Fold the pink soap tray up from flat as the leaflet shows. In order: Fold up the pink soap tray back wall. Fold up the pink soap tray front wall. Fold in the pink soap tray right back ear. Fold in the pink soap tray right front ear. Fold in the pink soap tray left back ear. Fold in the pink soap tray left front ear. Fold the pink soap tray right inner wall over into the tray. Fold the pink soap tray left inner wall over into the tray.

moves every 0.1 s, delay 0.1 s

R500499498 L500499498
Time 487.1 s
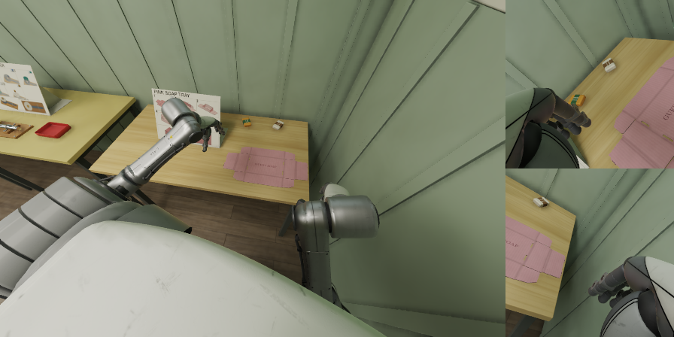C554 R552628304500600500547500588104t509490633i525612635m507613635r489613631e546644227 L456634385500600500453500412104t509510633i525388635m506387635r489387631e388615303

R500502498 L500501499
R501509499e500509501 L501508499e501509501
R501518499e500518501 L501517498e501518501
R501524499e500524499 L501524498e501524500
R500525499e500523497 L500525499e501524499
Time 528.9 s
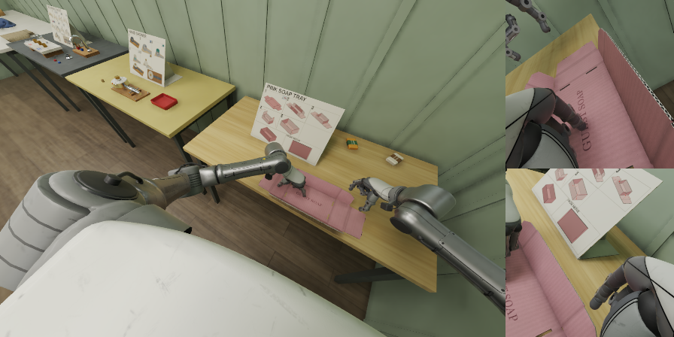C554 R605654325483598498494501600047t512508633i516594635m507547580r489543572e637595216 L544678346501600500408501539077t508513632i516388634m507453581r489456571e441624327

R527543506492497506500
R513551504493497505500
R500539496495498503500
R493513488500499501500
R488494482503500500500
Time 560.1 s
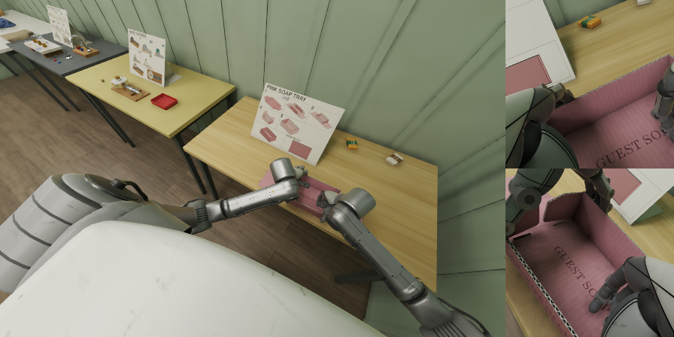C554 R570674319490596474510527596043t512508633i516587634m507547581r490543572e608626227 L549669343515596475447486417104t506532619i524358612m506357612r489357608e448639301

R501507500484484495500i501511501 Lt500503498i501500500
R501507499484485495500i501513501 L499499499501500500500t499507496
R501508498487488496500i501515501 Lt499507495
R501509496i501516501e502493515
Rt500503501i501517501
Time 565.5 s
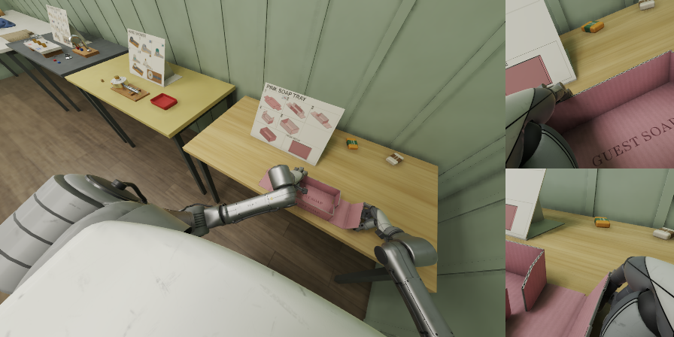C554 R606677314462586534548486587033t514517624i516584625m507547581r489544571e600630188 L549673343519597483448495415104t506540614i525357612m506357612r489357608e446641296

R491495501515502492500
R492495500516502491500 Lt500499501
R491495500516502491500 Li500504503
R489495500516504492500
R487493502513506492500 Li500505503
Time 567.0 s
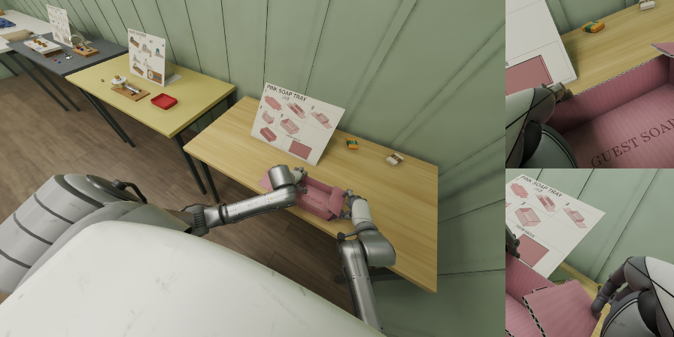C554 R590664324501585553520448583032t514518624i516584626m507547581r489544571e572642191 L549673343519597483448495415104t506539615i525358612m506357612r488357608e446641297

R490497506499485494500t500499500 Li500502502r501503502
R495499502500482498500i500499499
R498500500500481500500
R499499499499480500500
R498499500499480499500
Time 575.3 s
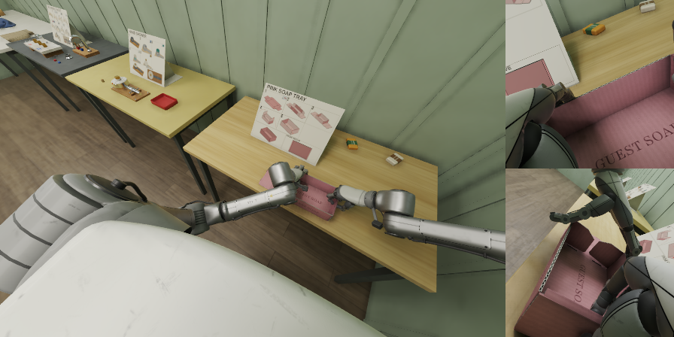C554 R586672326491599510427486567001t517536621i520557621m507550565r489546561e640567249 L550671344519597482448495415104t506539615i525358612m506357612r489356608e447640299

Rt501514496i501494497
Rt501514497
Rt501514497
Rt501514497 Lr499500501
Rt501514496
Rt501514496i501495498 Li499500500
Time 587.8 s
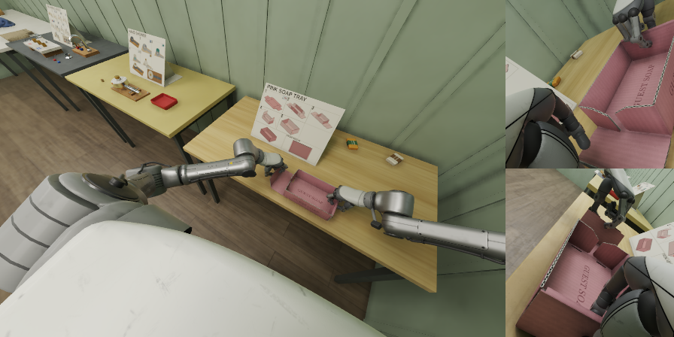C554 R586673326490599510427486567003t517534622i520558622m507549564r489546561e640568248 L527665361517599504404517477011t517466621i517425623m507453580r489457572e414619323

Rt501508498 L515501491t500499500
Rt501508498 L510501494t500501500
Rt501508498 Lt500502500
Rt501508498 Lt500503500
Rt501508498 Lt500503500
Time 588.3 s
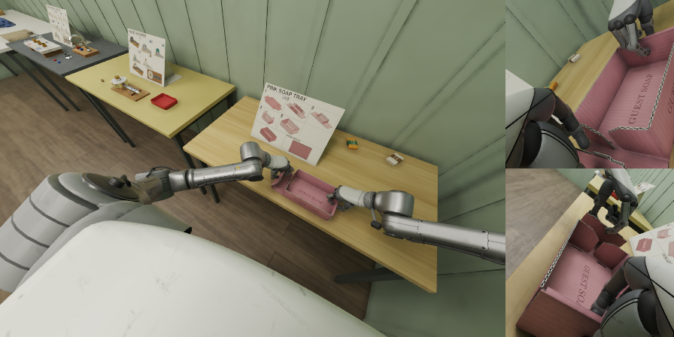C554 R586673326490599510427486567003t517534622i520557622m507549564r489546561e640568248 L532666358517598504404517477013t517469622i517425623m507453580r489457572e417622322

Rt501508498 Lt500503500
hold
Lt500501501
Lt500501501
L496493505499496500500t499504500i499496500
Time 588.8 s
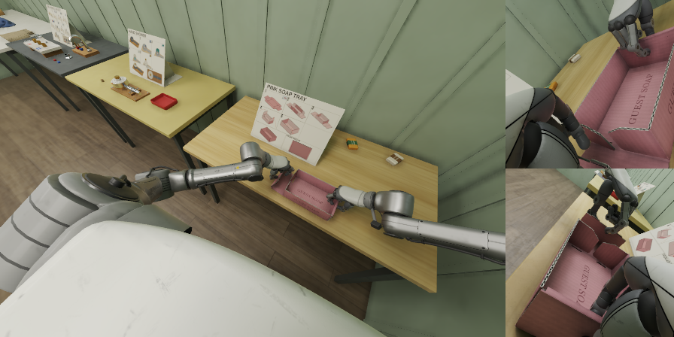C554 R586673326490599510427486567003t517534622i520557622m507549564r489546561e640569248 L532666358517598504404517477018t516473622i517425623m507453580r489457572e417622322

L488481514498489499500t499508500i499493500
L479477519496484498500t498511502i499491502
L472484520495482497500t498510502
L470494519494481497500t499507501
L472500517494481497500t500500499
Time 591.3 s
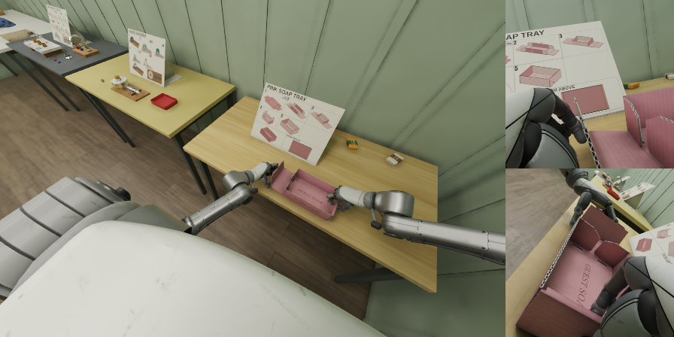C554 R586673326490599510427486567003t517534622i520557622m507549564r489546561e640569248 L526674362564576510457547423033t514483624i516414625m507453581r489457572e425643273

L519483490506496508500
L518484491507500511500i501503500
L516486492509504511500
L515489493509506510500
L515492494509508510500
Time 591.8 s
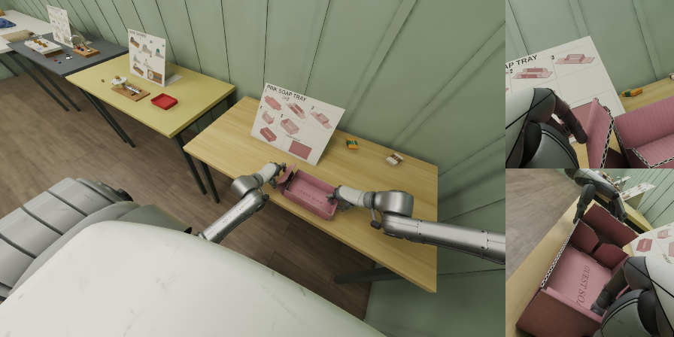C554 R586673326490599510427486567003t517534622i520557622m507549564r489546561e640569248 L534667358553582522451551430032t514483624i516416624m507453581r489457572e435646267

L515494493508510509500
L514496493508511508500
L514496492507512507500
L512497494505513505500i500499501
L507498496503516502500
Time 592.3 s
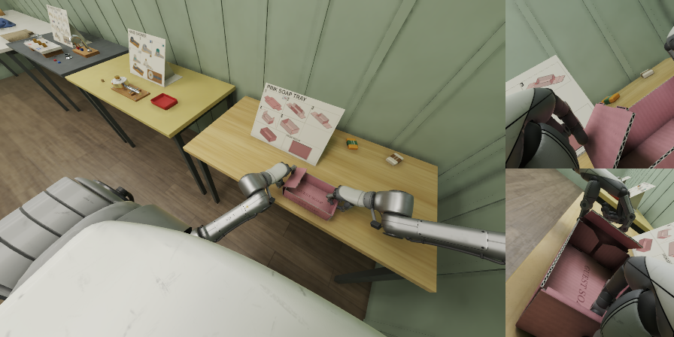C554 R586673326490599510427486567003t517534622i520557622m507549564r489546561e640569248 L541664354545585526432552448032t514483624i516417625m507453581r489457572e431644278

L503500498501519501500
L501500499501520501500
L501501499500520500500i501500500
L501501498500519500500i501500500
L502500498500519501500
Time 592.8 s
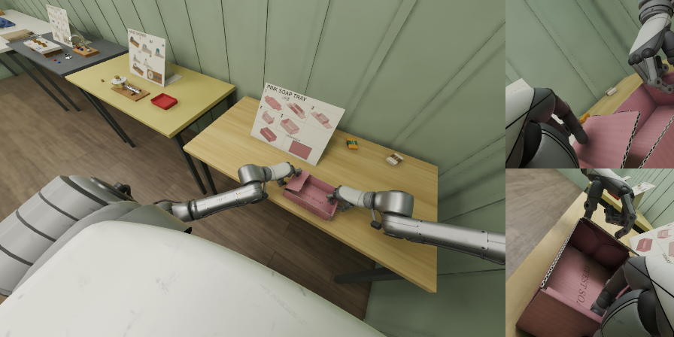C554 R586673326490599510427486567003t517534622i520557622m507549564r489546561e640569248 L543664352550585514419552474032t514483624i516416625m507453581r489457572e417631307

L502500498500520501500
L502500499500520501500
L502500499499520500500
L502500498499520500500
L501500499500519501500i500501500
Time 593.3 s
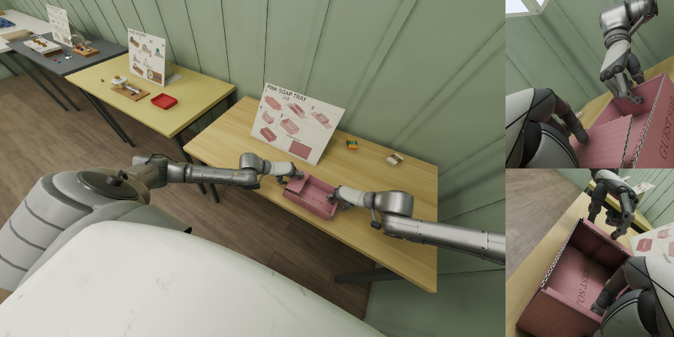C554 R586673326490599510427486567003t517534622i520557622m507549564r489546561e640569248 L544664350552585497415552503032t514483624i517415625m507453581r489457572e418602341

L501500500500518502500
L501499501500519502500i499501500
L501499501500516502500
hold
hold
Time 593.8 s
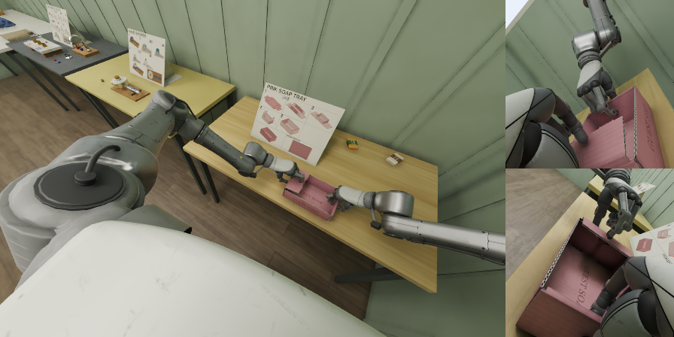C554 R585673325490599510427486567004t517534622i520557622m507549564r489546561e640569247 L544664349548586484418550528032t514483624i516416625m507453581r489457572e436575359

hold
hold
L506500505500504500500
L511500509500507500500
L510500508500506500500
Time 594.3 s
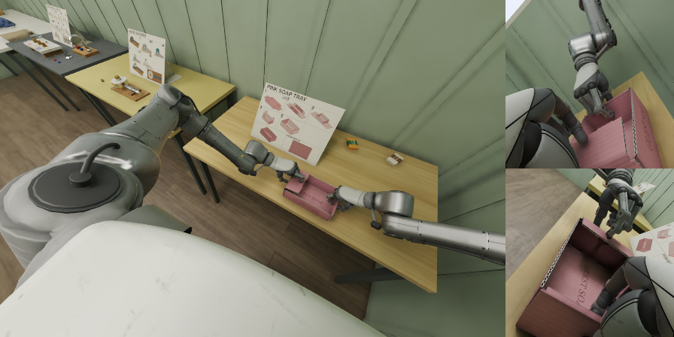C554 R586673326490599510427486567003t517534622i520557622m507549564r489546561e641569248 L546664351547586482420550531032t514483624i516416625m507453581r489457572e443572361

hold
Li501500500
hold
hold
hold
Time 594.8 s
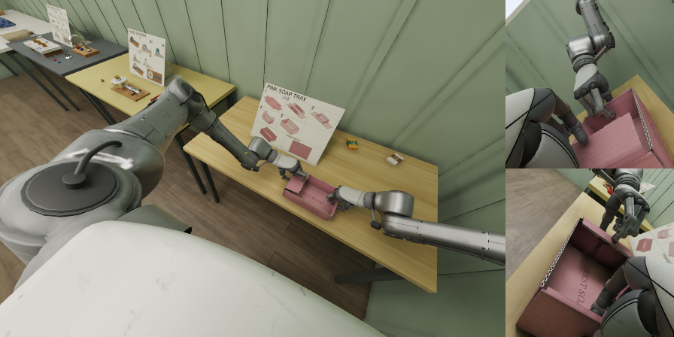C554 R585673325490599510427486567003t517534622i520557622m507549564r489546561e640569247 L547664352546586480421551534032t514483624i517416625m507453581r489457572e446571361

hold
L500501500
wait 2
Li499500500
hold
L501502500502500504500t501497498i500504498
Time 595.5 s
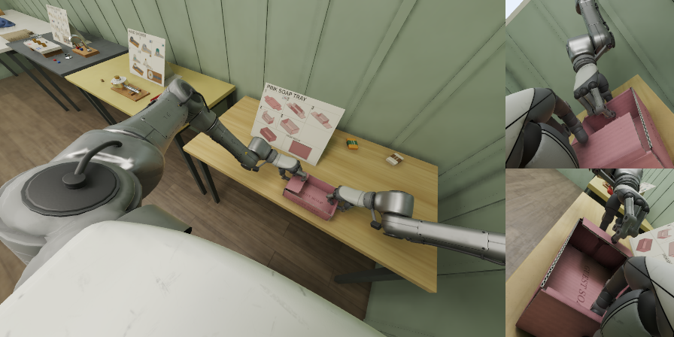C554 R585673325490599510427486567003t517534622i520557622m507549564r489546561e640569247 L547664352546586480421551534032t514483624i516415625m507453581r489457572e446572361

L502506500504500510500t501496498i501505498e512487503
L502507499506500514500t501498500i501505499e519482505
L502507498506500516500t499502502i500505500e519480504
L501506499506500516500t500502501i500501500
L501504500506500515500t500496500i501504499m500500498r500500499
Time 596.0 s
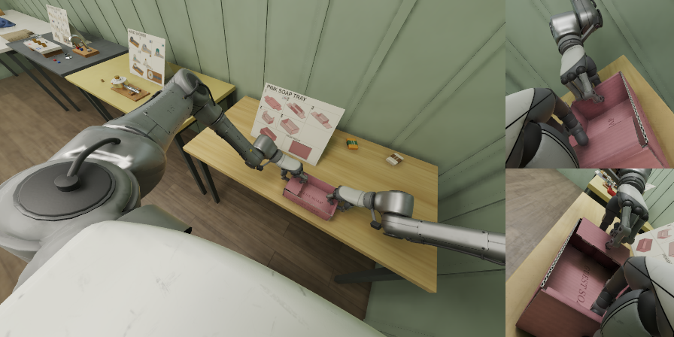C554 R585673326490599510427486567003t517534622i520557622m507549564r489546561e640569248 L547668352526596488412529538029t514482624i517420624m507453581r489457572e453564362

L500504500506500512500t500494499m500500497r500500498
L500503500504500509500t500494498i500504499r500500497
L499503500502500505500t500497498i500503499m500500498
L501501500t500496499i500505500r500499498
L502500499m500500499
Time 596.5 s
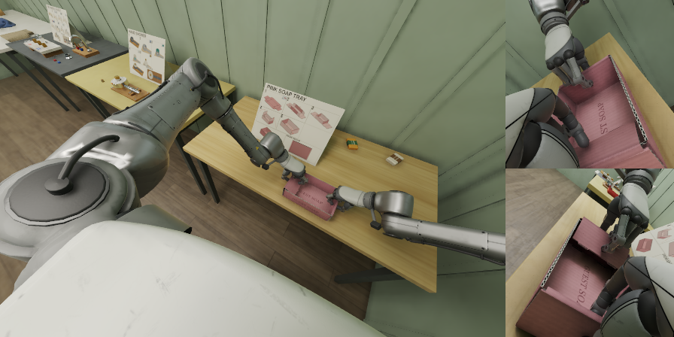C554 R585673326490599510427486567003t517534622i520557622m507549564r489546561e640569247 L546669352513599494409514539023t515477622i517423622m507453577r489456568e458559363

L501500500t500496500
L500500500t500495499i501504499
Lt500494499i501504499
L499500500t500495499i501505499
L499500501t500495499
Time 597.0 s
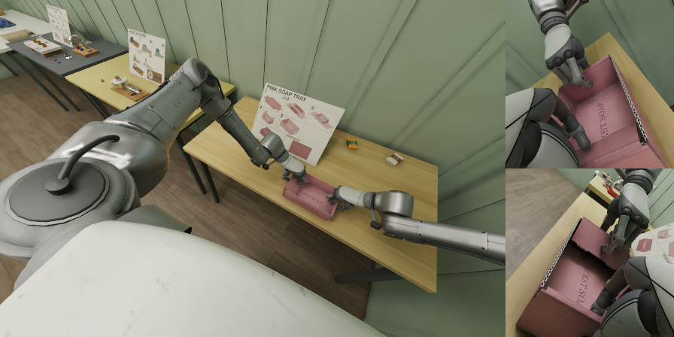C554 R585673325490599510427486567003t517534622i520557622m507549564r489546561e640569247 L546669352513599494409514539019t516475622i518427623m507453577r489456568e458559363

L499500501t500495499i500504499
Lt500495499
L499500500t500495499i500504499
L499500501t500495499i501504499m500500499
Lt500494499i501505499r500500499
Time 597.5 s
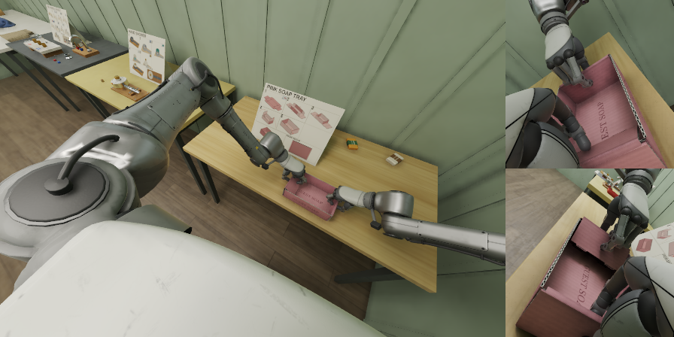C554 R585673325490599510427486567003t517534622i520557622m507549564r489546561e640569247 L546669353513599494409514539016t516473622i518429622m507453576r489456568e458559363

L499500501t500493499i501506499m500500499
Lt500493499i501506498m500500499
L499500500t500492499i501507498m500500499r500500499
L499500500t500491498i501508497m500500499
Lt500490498i501508498m500500499r500500499
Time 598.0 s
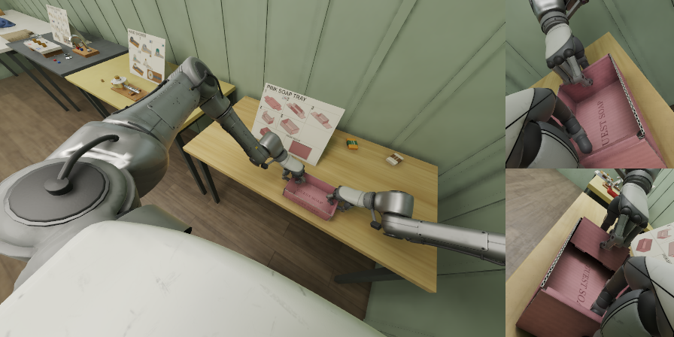C554 R585673325490599510427486567003t517534622i520557622m507549564r489546561e640569247 L545669353513599494409514539009t517469622i519434621m507453575r489456566e458559363

L499500501t500490498i501508498m500499499r500500499
Lt500489498i501508498m500499499
Lt500489497i501509497m500500499r500499499
L499500500t500488496i502511496m500500499
L499500501t500486496i502512495m500500499r500500499
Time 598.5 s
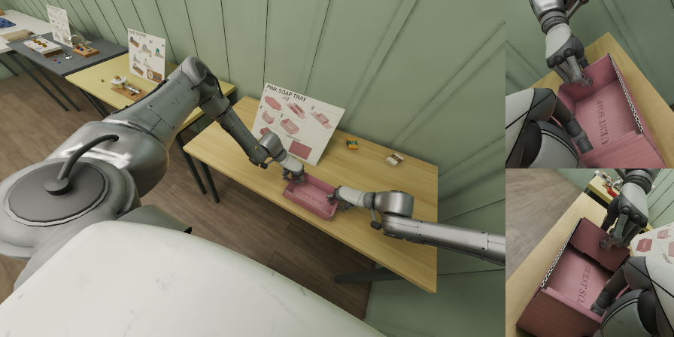C554 R585673325490599510427486567003t517534622i520557622m507549564r489546561e640569247 L545669353513599494409514539004t517465622i519437622m507453573r489455565e458559363

Lt500485495i502513494m500500499r500500499
Lt501485495i503514493m500500499
Lt500484494i503516492r500500499
Lt500483494m500499499
Lt501482494i503517491r500499499
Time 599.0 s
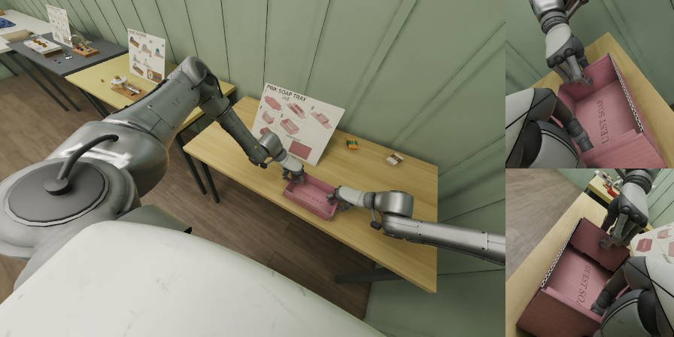C554 R585673325490599510427486567003t517534622i520557622m507549564r489546561e640569247 L544669354513599494409515539003t517464622i519437623m507452572r489455564e458558363

Lt501481493i504518490m500500499r500499499
Lt501480492i503519489m500500499
Lt501479491i499519489r500500499
Lt502477490i504519489m500500499
Lt502476490i504520489m500500499r500500499
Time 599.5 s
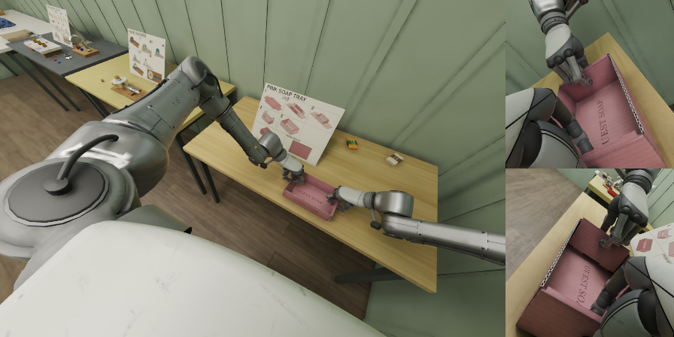C554 R585673326490599510427486567003t517534622i520557622m507549564r489546561e640569248 L544669354513599494409515539003t517464623i520438623m507452570r489454562e458558363

Lt502476489i504520488
L499502500t502475489i504521488m500499499r500499499
L499506501t502474488i504522487m500499499
L499510501t502474488
L499513501t502475489m500500499r500500499
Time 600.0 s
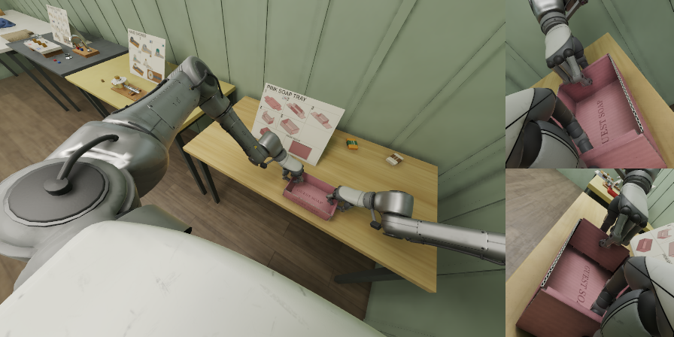C554 R586673326490599510427486567003t517534622i520557622m507549564r489546561e640569248 L544670354514599495409515539002t517463622i520439623m507451569r489453561e458559363

L499515500t502476490
L499517500t503476490i504521488
L499517499t502476490
Lt502476491
L499514499t503476491i504519489
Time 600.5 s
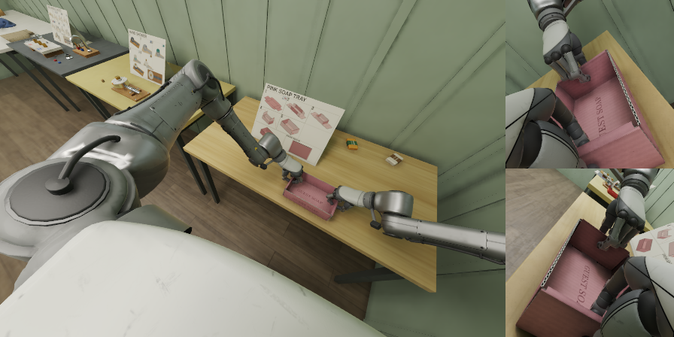C554 R586673326490599510427486567003t517534622i520557622m507549564r489546561e640569249 L545671355513599495409514540001t518463621i520441621m507450567r489453560e459560364

Lt502476491
Lt503476491
Lt502479493i503516491
L499515499t502481494i503514493
L499516499t501483495i502512494
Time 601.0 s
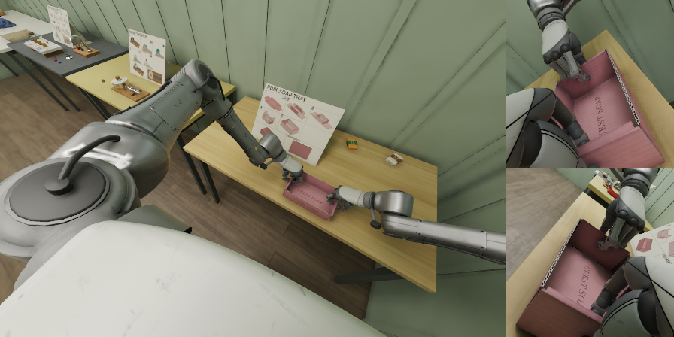C554 R586673326490599510427486567003t517534622i520557622m507549564r489546561e640569249 L545671355513599495409514540001t518463621i520442621m507450567r489453560e460560364

L499517499t501484496i502511495
L499518499t501485496i502510496
L498519499t501485495i501508496
Lt501485496
Lt501485496i501507497
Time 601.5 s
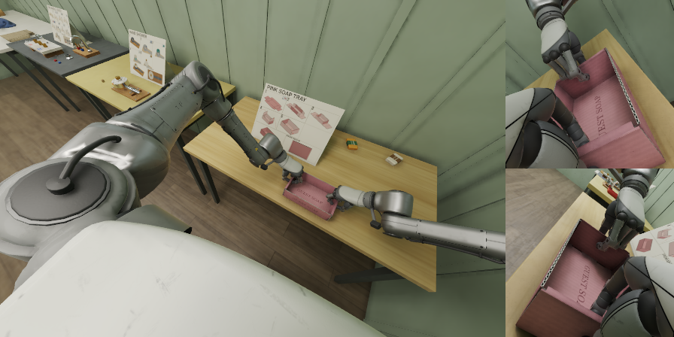C554 R586673327490599510427486567003t517534622i520558622m507549564r489546561e640569249 L545672355513599496409514540002t517465621i520444621m507450566r489453560e459561364

Lt501485496i501506497
L497517500t501485496
Lt501485496
Lt501485496
Lt501485496
Lt501487497i501504498
Lt501488497i500503499
Lt501489497i500502499
L497518500t501490498i500502500
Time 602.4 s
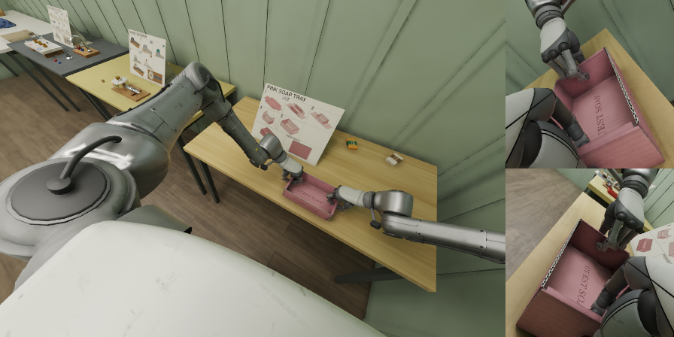C554 R586673327490599510427486567003t517534622i520558622m507549564r489546561e640569249 L545672355513599496409514540002t517465622i520444621m507450566r489453560e459562364

Lt501490498i500501500
L497518500t501490498
Lt501490498
Lt501490498
Lt501491498
Lt501491498
Lt501491498
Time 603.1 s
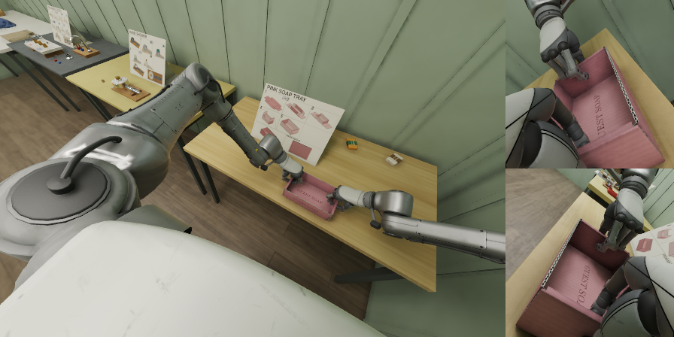C554 R586673327490599510427486567003t517534622i520558622m507549564r489546561e640569249 L545673355514599496409514540003t517466622i520443621m507450565r489453560e459562364

R499513496499501501500t501507499i500501500m500500503 L497515500t501494499i500501500m500501502
R500508496499503501500t500500499i499508501m500500505r500499503 L497509500t500499500i500501500m500500501
R500502495499505501500t498491500i497518502m500497508r500499506 L497503500t500501500i500499500
R500497495500506501500t498487500i497521502m500498511r500496508 L497496500
R500492496500505501500t498488501m500498510r500498507 L497491500t500501500i500498500
R499490497t499493500m500500508r500499505 L498487499499500500500t500501500
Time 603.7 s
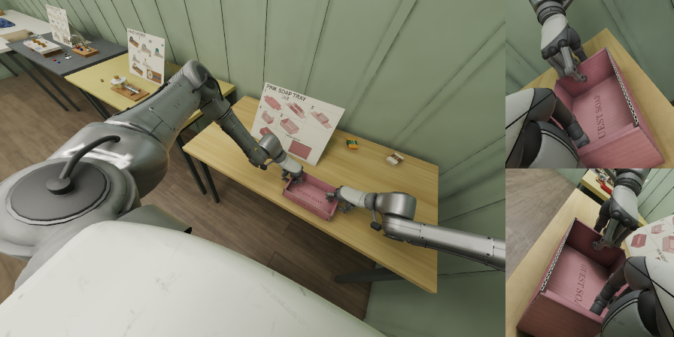C554 R585670324490599510432486572023t515524622i517579624m507547574r489543569e641570241 L544671354513599495409514539005t517467622i520442622m507450566r489453560e456560362

R498483498m500500509 L498481498t499504500i499495500m500500501r500501501
R498471499m500500505 L498471498t499507500i498488501m500501505r500502505
R499459499500502500500m500500502 L499460498500498500500t498510500i497484501m500501506r500503507
R500451497499508499500 L498452498500492501500t498512501i498484501m500503508r500502507
R500449492499514499500 L492449497500486501500t499508500m500500506r500501506
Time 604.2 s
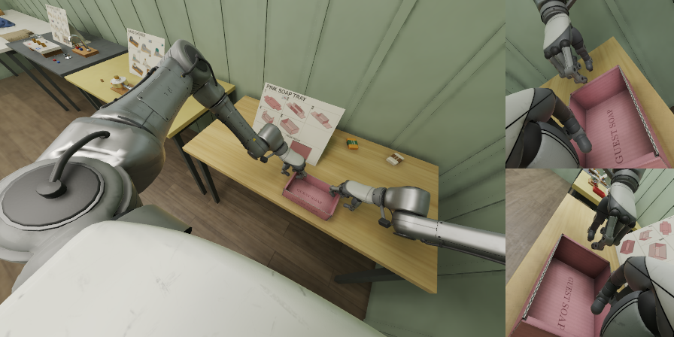C554 R585655323491599510436487576027t515521622i516581624m507547581r489543571e644560237 L543654353512599496407513535022t515477622i517425623m507452573r489457567e450548363

R501451481499516499500 L480451494500484501500t499503500m500500506
R503457469499516499500 L468457492500484501500i500498501m500500505
R504464459498516499500 L459465490500484501500t501498500r500500501
R504475461498514500500 L462475491500486501500
R503487477499508500500 L477488494
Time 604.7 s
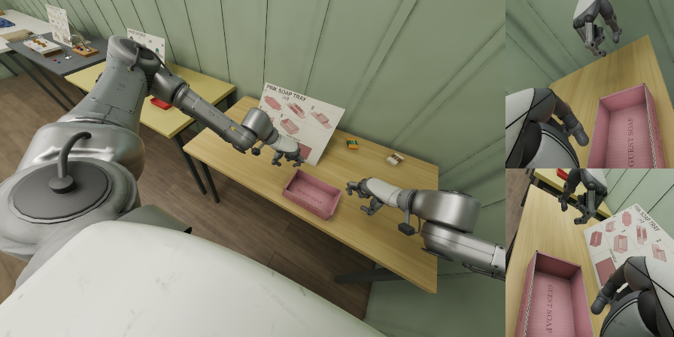C554 R588634309495599510460489591027t515521622i516581624m507547581r489543571e649555214 L529633351511599500401511508027t515479622i517420624m507453580r489457571e419548359

L493497498
R501502500 L500502501499500501500
L501502500
hold
hold
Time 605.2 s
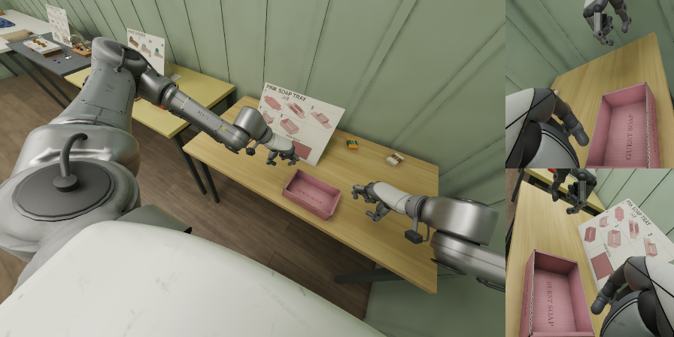C554 R588633307495599509462490592027t515521622i516581624m507547581r489543571e648554211 L527633350510599499401510506027t515479622i517420624m507453580r489457571e417548358

hold
R499500498 L498500498
R499501498 L497500498
hold
hold
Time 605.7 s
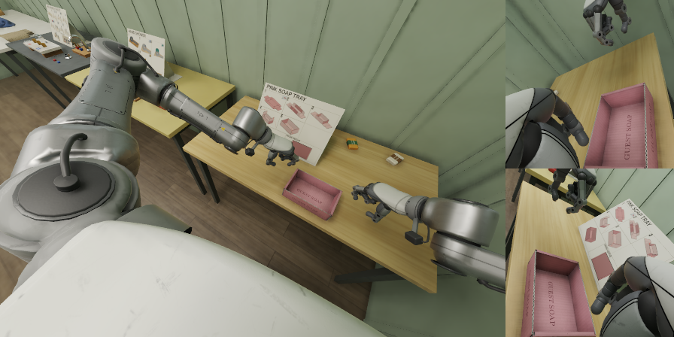C554 R588633306495599509462490592027t515521622i516581624m507547581r489543571e648554211 L526633350510599499401510506027t515479622i517420624m507453580r489457571e416548358

hold
hold
hold
hold
hold
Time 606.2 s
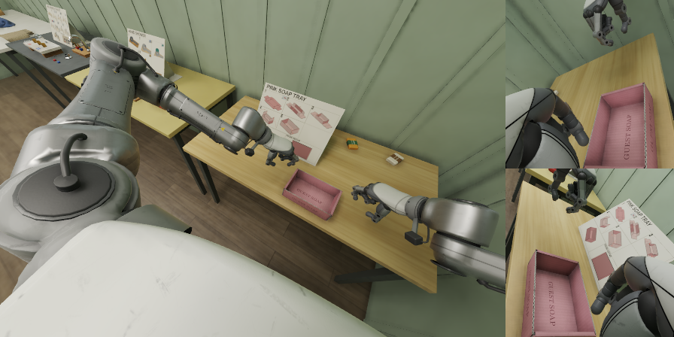C554 R588633306495599509462490592027t515521622i516581624m507547581r489543571e648555212 L526633350510599499401510506027t515479622i517420624m507453580r489457571e416548358

hold
hold
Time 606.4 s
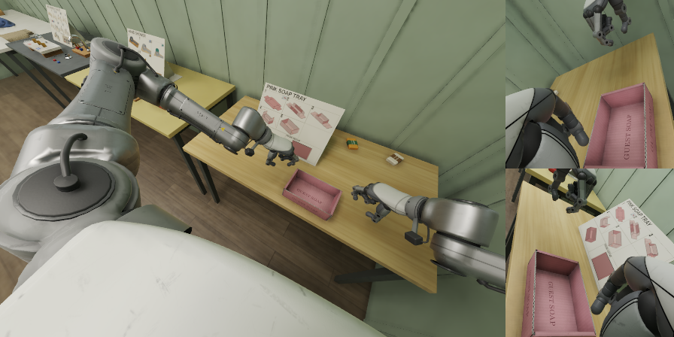C554 R588633306495599509462490592027t515521622i516581624m507547581r489543571e648555211 L526633350510599499401510506027t515479622i517420624m507453580r489457571e416548358

hold
hold
hold
hold
hold
hold
hold
hold
hold
hold
hold
hold
R499499498
hold
R499499499
done
